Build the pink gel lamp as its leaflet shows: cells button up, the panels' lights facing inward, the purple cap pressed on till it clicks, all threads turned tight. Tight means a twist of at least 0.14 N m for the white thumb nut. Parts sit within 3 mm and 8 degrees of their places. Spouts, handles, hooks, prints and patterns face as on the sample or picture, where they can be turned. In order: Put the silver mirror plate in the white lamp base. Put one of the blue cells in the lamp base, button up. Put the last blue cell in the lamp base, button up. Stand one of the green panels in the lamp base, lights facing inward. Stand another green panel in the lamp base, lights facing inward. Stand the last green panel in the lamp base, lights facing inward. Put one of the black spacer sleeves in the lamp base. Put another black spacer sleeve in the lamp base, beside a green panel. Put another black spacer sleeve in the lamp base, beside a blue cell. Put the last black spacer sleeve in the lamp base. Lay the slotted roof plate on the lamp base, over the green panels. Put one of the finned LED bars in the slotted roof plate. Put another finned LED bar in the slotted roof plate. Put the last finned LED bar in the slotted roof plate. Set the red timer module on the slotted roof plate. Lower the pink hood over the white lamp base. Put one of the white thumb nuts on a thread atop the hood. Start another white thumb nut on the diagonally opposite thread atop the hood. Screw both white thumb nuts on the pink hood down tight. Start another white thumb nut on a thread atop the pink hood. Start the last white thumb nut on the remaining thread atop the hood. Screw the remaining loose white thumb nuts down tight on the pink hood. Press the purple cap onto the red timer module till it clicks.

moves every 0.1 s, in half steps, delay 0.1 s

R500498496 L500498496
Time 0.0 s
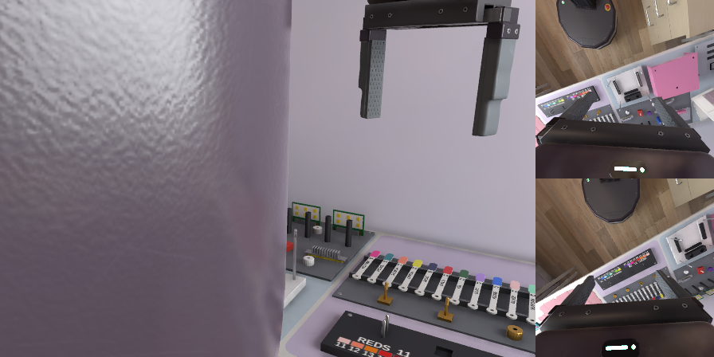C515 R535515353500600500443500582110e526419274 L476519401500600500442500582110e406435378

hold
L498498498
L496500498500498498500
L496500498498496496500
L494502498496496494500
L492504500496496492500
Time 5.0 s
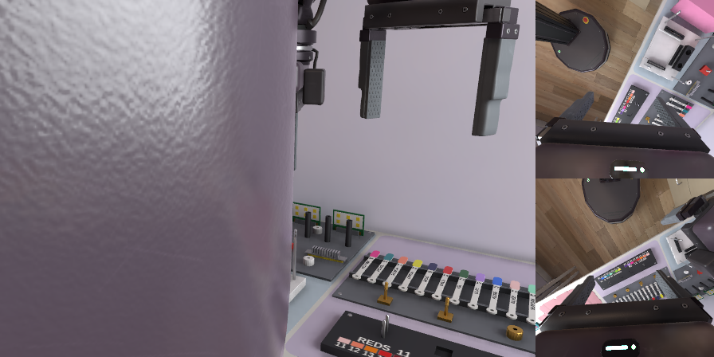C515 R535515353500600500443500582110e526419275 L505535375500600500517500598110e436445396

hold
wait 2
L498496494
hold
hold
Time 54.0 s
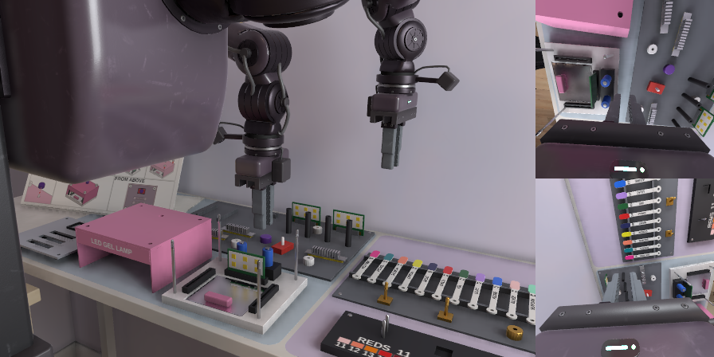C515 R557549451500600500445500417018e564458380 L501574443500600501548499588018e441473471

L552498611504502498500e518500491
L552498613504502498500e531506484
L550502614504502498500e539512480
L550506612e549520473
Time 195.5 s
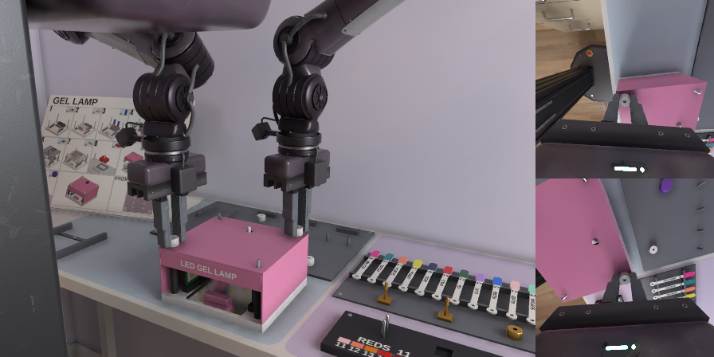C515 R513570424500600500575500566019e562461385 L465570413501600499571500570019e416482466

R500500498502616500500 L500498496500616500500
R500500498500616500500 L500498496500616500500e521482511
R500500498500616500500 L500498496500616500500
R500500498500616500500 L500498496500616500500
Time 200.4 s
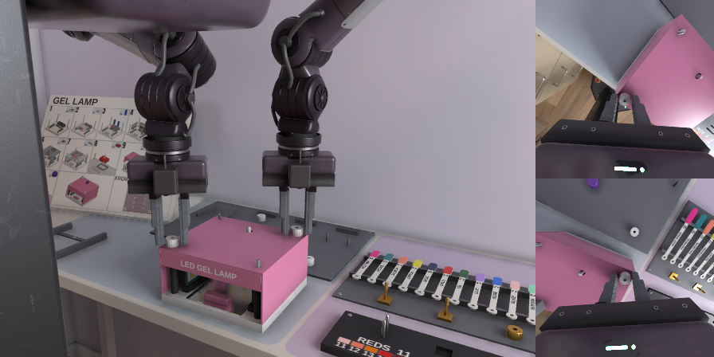C515 R513571424500600500599500511026e558453389 L465570413500600498598500518026e417481467

R500498498500384500500e500500500 L500500498500384500500
R500498498500384500500e500502500 L500500498500384500500
R500500498500384500500e500502500 L500498498500384500500
R500500498500384500500e494496504 L502498498500384500500
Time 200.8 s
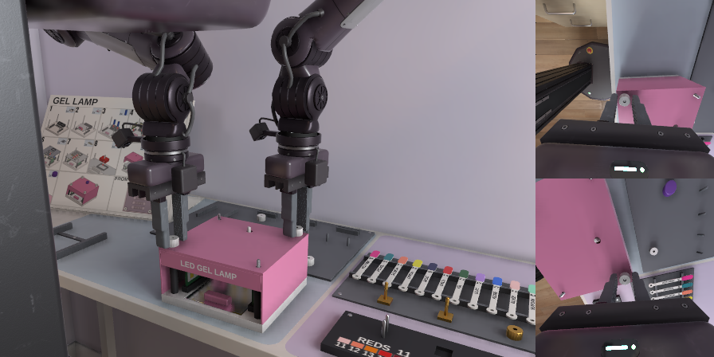C515 R513571424500600500555500584026e558453389 L465570413502600499549500587026e413484465

R500498496500384500500e498498502 L502500496500384502500
R500498498500384500500 L500500496500382502500
R500500496500410500474 L500498498500410500474
R500498498500458500500 L500498498500456500500
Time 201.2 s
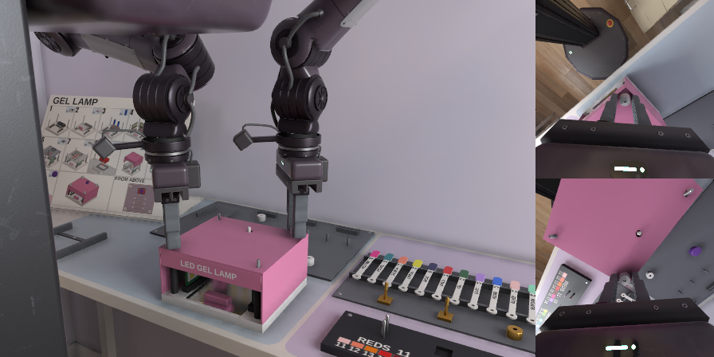C515 R513571424500600500473500596026e557452390 L465570413501600500465500594026e411488462

R500500496500490500500
R502498498
hold
L500498498
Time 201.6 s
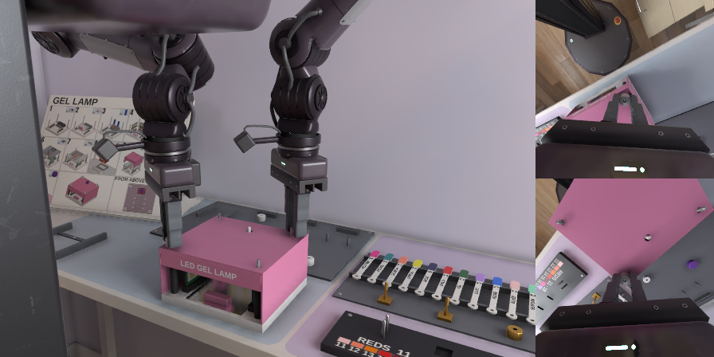C515 R513571424500600500463500593019e555450391 L465570413501600500456500590019e411488462

R502498498500528500500 L500498498502526500500e513480513
R502498498500574500500 L500498498502574500500e521468521
R502498498500604500500 L500498498500606500500
R502498498500614500500 L500498498500614500500
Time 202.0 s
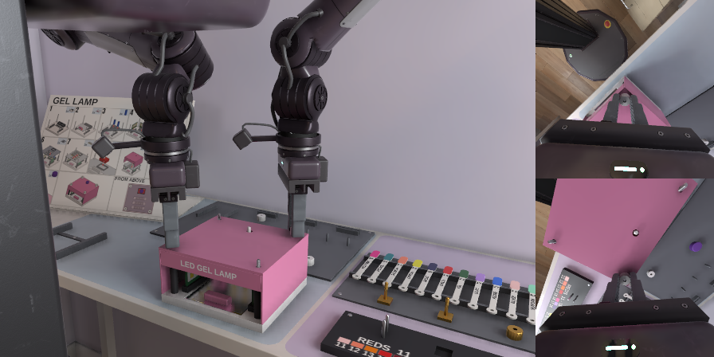C515 R513571424500600500509500600019e558454389 L465570413501600500501500600019e414484465

R500498498500616500500 L500498498500616500500e515482511
R500498498502616500500 L500498498500616500500
R500498498502616500500 L500498498500616500500
R500498498500616500500 L500498498500616500500
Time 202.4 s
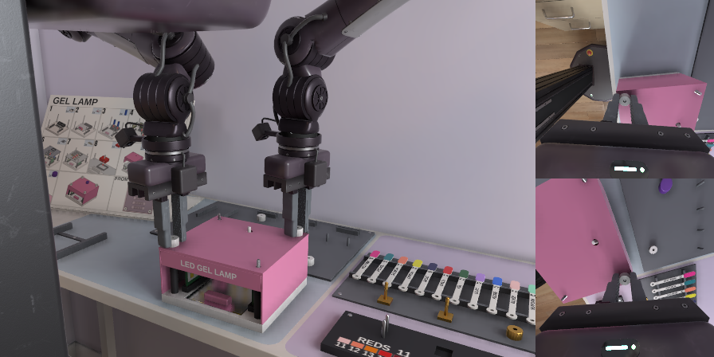C515 R513571424500600500582500557019e562463384 L465571413501600499578500563019e416481467

R500498498500616500500 L500498496500616500500e523482511
R500498496500616500500 L500498496500616500500
R500498496500616500500 L500498498500616500500
R498498496500616500500 L500498498500616500500
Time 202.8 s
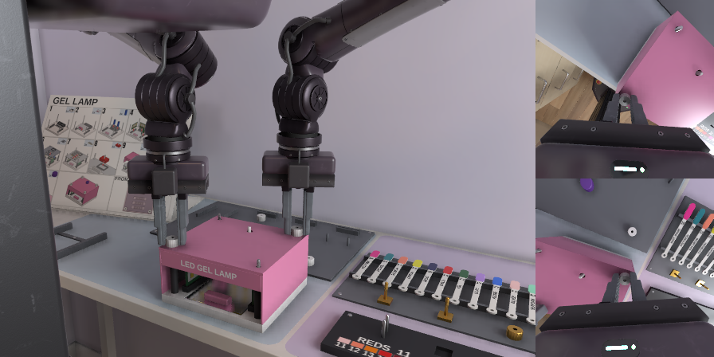C515 R513571424500600500596500472018e564472380 L465571413499600498598500480019e421478469

R498498498500616500500 L500498498500616500500
R498498498502616500500e502514492 L500498498500616498500
R498498498502616500500e500504498 L500498498500616498500
R498498498500614502500e500498502 L500498498500616500500
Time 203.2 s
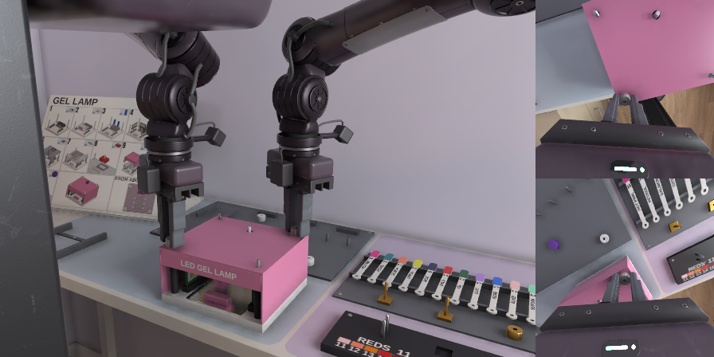C515 R514571424501600500540500408018e564476378 L465571413499600499547500412019e425475470

R498498498500616502500e500494504 L500498498500616500500
R498498498500616500500e498500502 L500498498500616500500
R498498498500616500500e498498502 L500498498500616500500
R498498498502616500500e498502500 L500498498500616500500
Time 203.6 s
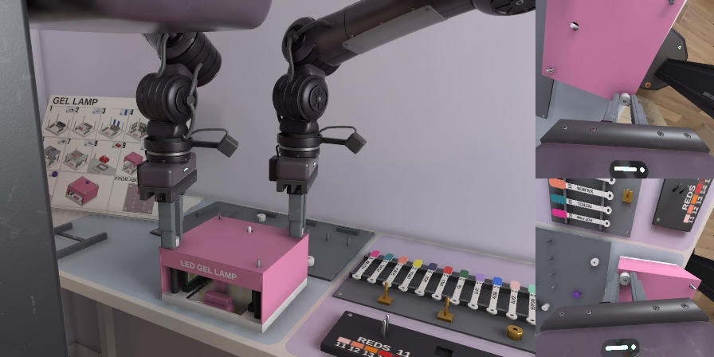C515 R514571424500600500465500406018e564476378 L465571413498600500473500404019e430472471

R498498500502616500500e500500500 L500498498500616500500
R498498500500616502500e500500500 L500498498500616500500e508488502
R498498500500616502500e500500500 L500498498500618500500e490502501
R498498498500616500500e500498502 L500498498500616500500
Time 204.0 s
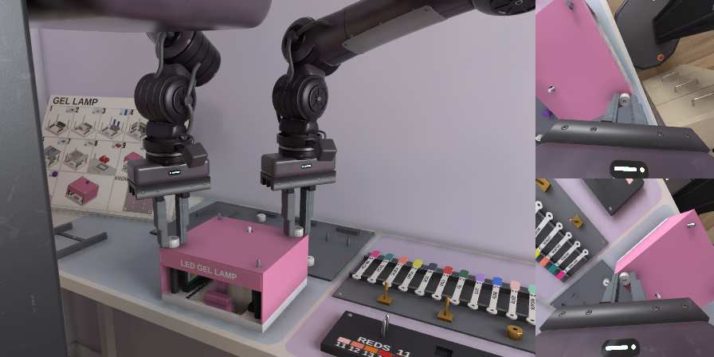C515 R513571424500600500406500467018e564476378 L465571413500600502408500460019e434468472

R500498498502590500500e500496502 L500498498500590500500
R500498498502544500500 L500498498500542500500
L500498498500510500500
hold
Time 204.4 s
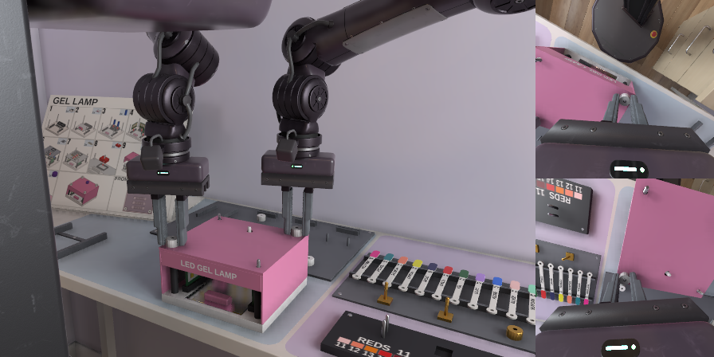C515 R513571424500600500402500519018e564476378 L465571413500600501401500511019e435467472

hold
R500498498500500500510 L500498498500500500510
R500498498500500500508 L500498498500500500507
hold
hold
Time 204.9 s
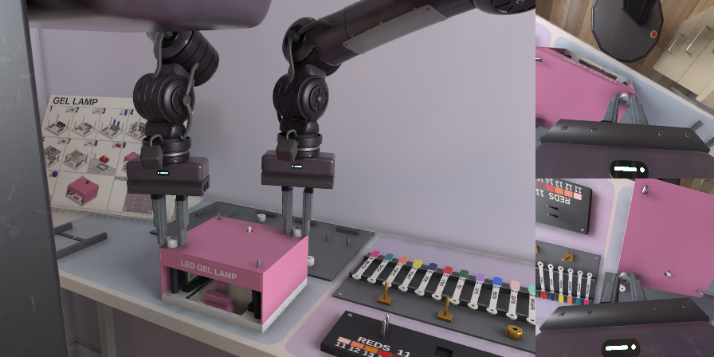C515 R513571424500600500402500519019e564476378 L465571413500600501401500511029e435467472

hold
hold
R500500496500474498500 L500500496500474500500
R500500496500426498500 L500500496500428500500
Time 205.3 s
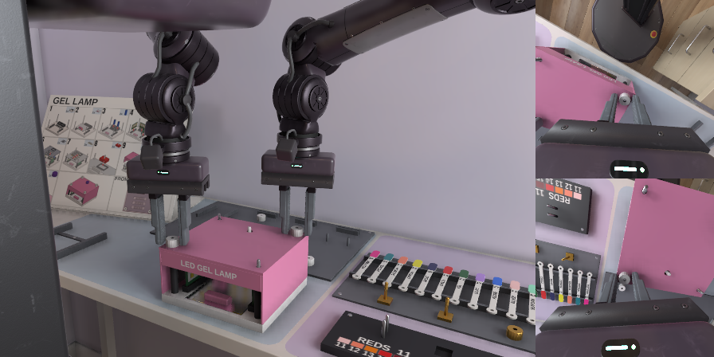C515 R513571424500600500401500517026e564475378 L465571413500600501400500508026e435467472

R500498498500394500500e499464518 L500498498500394500500
R500498498500386500500 L498498498500384500500
R500498498500384500500 L498500498500384500500
R500498496500384500500 L500500498500384500500
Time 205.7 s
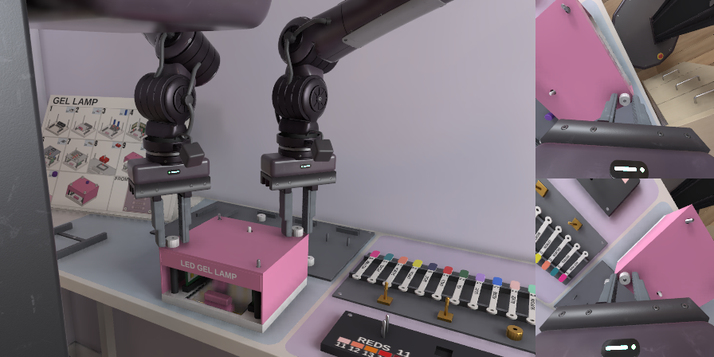C515 R513571424500600500412501452026e564469381 L465571413499600501417500445026e430471471

R500498498500384500500e491462518 L502500498500384500500
R500498498500384500500 L502498496502384500500
R500498498500384500500e485460521 L500498496502384500500
R500498496500386500500 L500500496500384500500
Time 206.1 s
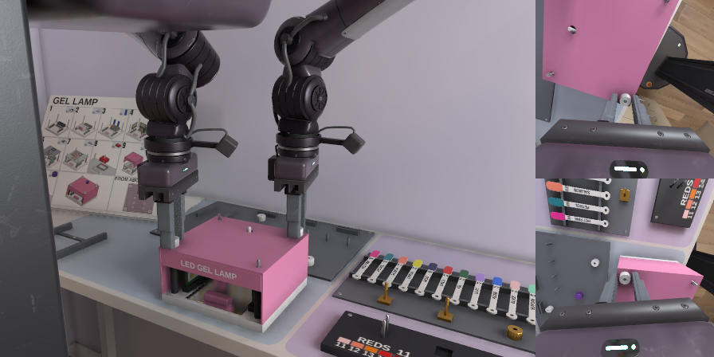C515 R513571424500600500482500402026e562462385 L465571413499600500489500401026e425476470

R500498498500384500500 L500500498500384500500
R500498498500384500500e489474511 L500498498500384500500e482510495
R502498498500384500500e492488506 L500498498500384500500
R500500496500384500500e494492504 L502498496500384500500
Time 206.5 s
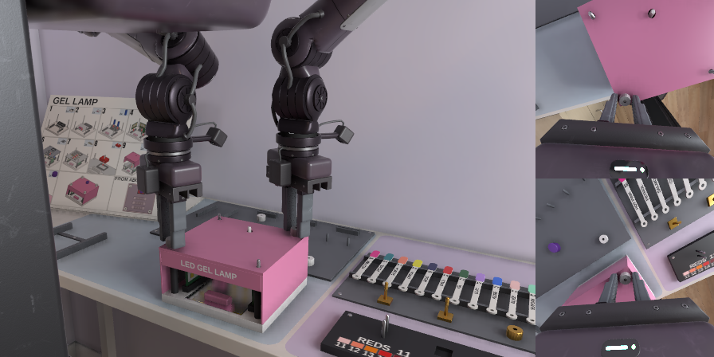C515 R513571424500600500572500430026e558454389 L465571413499600499577500436026e419479468

R500500496500384500500e500498500 L500500496500384500500
R500498496500384500500e506504496 L500500498500384500500
R502498498500384500500e506502496 L502498498500384500500
R502498500500384500500e500500500 L502498496500384502500
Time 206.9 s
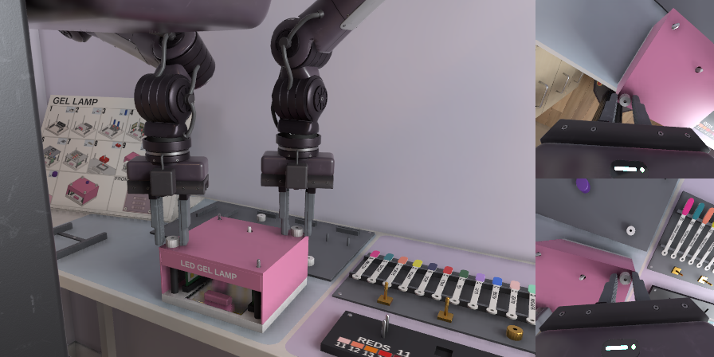C515 R513571424500600500599500511026e558454389 L465571413501600499598500519026e415483466

R500498498500384500500e500496500 L500500496500384502500
R500498496500384500500e500498500 L500500498500384500500
R500500496500384500500e502504498 L500500498500382500500
R500500498500384500500e502502498 L500498498500384500500
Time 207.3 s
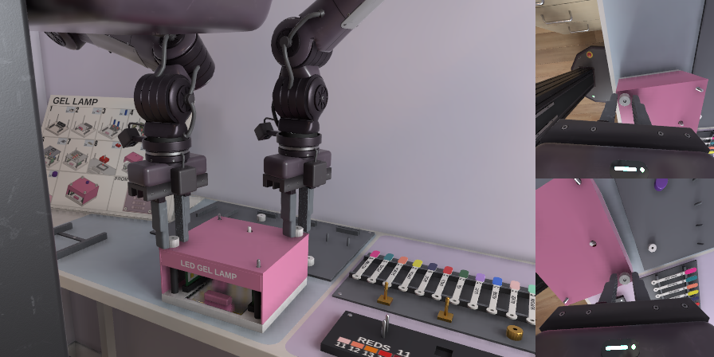C515 R513571424500600500555500583026e558454389 L465571413501600499548500588026e412485463

R500500498500384500500e494494504 L500498498500384500500
R500500498500384500500 L500498498500384500500e504500502
R500498498500410500474 L502500498500410500474
R500498496500456500500 L502500498500456500500
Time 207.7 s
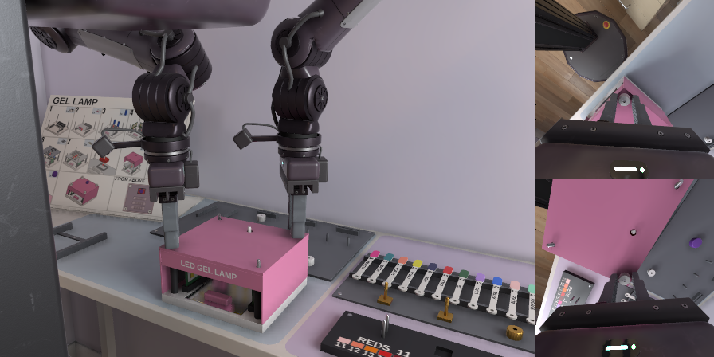C515 R513571424500600500482500598026e557451390 L465571413502600500473500596026e411486463

L500498496
hold
hold
hold
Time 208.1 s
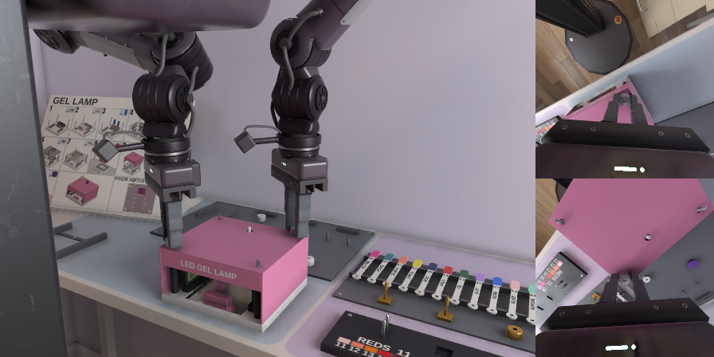C515 R513571424500600500463500593019e555449391 L465571413502600500455501589018e411487463

hold
hold
R500498498500526500500 L500498496502526500500
R500498498500570500500 L500498496502570500500
R500498498500602500500 L500498496500602502500e515486511
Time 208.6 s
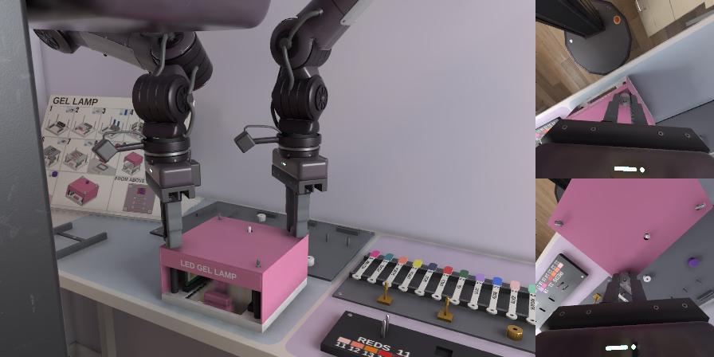C515 R513571424500600500477500597019e557452390 L465571413502600500469500595018e412486463

R500498498500610502500 L500498496500610502500
R500498498500612502500 L500498496500612500500
R500498498500612500500 L500498498500612500500e513482511
R500498498500612500500 L500498498500612500500
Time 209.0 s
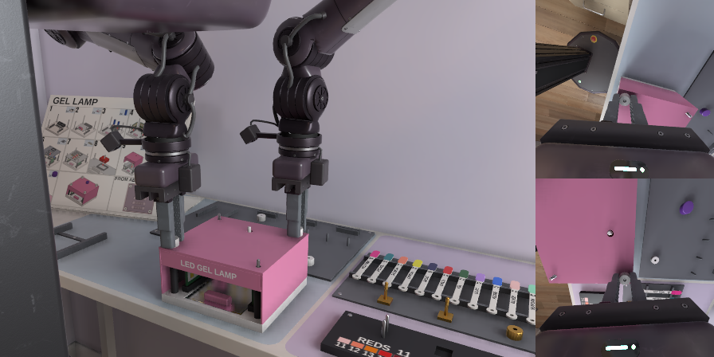C515 R513571424500600500548500588019e561459386 L465571413501600499540500592018e414484465

R500498498500612500500 L500498498500612500500
R500498496500610500500 L500498498500612500500e517484511
R500498496502612500500 L500498498500612500500
R500498498500612500500 L500498498500612500500
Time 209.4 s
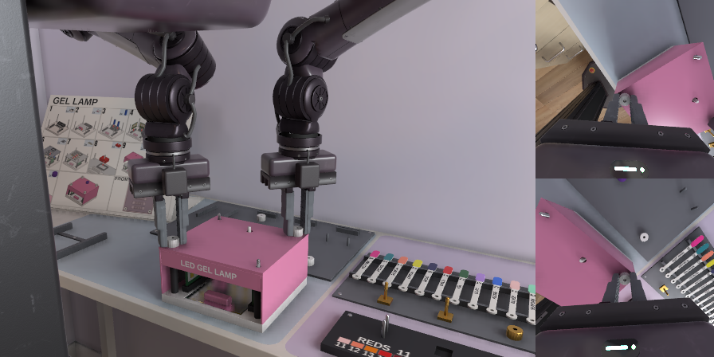C515 R513571424500600500599500512019e564469381 L465571413500600498598500520018e418480467

R500498498500612500500 L500498498500612498500e520482507
R500498498500612500500 L500498498500612498500
R500498496500612500500e499526488 L500498498502612500500
R500498496500612500500e500508496 L500498498502612500500
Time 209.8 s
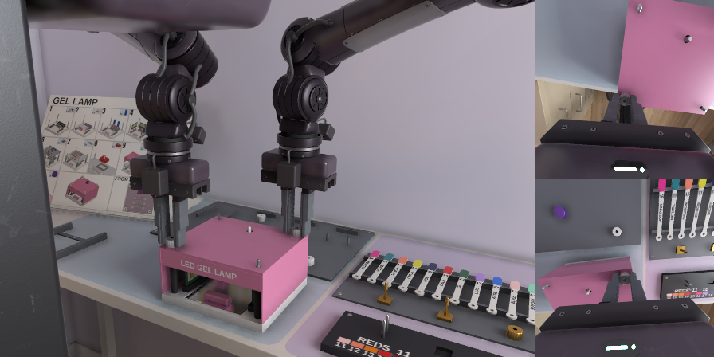C515 R513571424500600500574500433018e564476378 L465571413499600499580500440018e423477469

R500498498500610500500e500500500 L500498498500612500500
R500498498500610500500e498500502 L500498498500612500500
R500498498500612500500e500498502 L502498498500610500500
R500498498500604500500e498500502 L502498498500602500500
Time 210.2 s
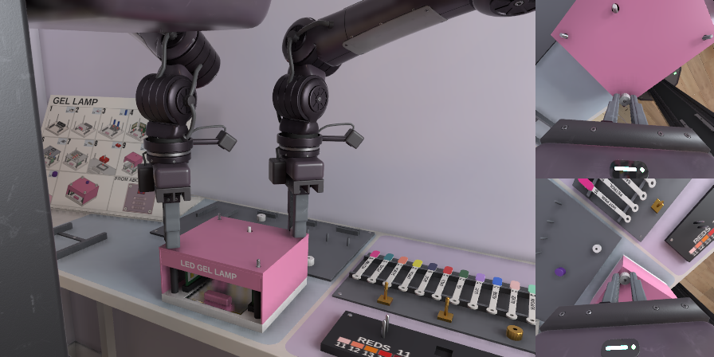C515 R513571424500600500500500400018e564476378 L465571413499600500508500400018e428473471

R500498498500586500500 L502498498500586500500
R500498498500574500500e500496502 L502498498500574500500
R500498498500568500500 L500498498500568500500
R500498498500552500500 L500498498500552500500
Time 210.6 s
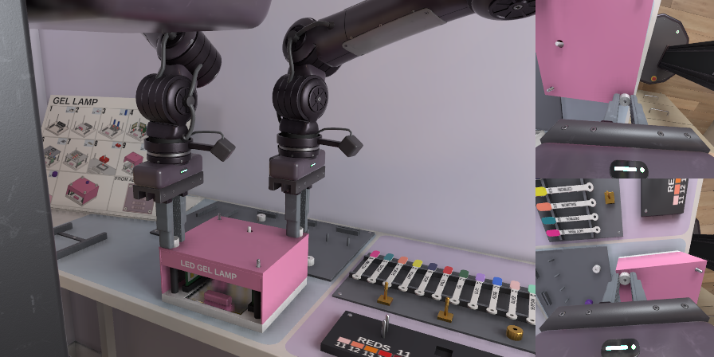C515 R513571424500600500440500420018e564476378 L465571413499600501447500415018e432470471

R500498498502526500500 L500498498500526500500
hold
R500498498500502500500
hold
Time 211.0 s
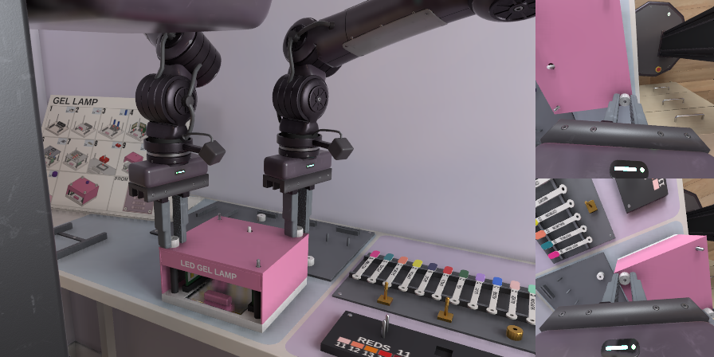C515 R513571424500600500427500431019e564478377 L465571413499600501433500425018e432470471

hold
R500498498500544500500e500484508 L500498498500544500500
R500498498500580500500 L500498498500578500500e502494502
R500498498500558500500 L500498498500558500500
R500498496500522500500 L500498498500522500500
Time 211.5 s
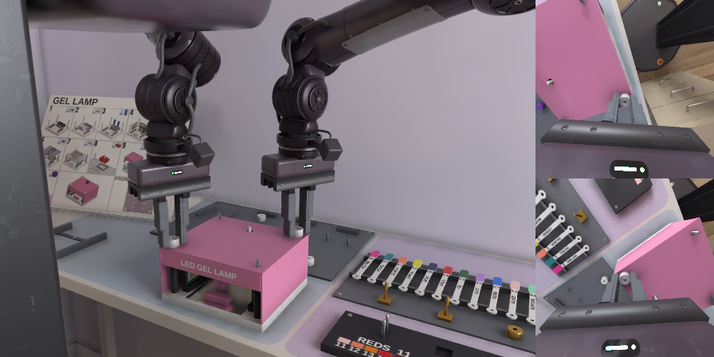C515 R513571424500600500408500460020e564477377 L465571413499600501413500452019e433469472

hold
hold
hold
hold
R500498496500530500500e500486506
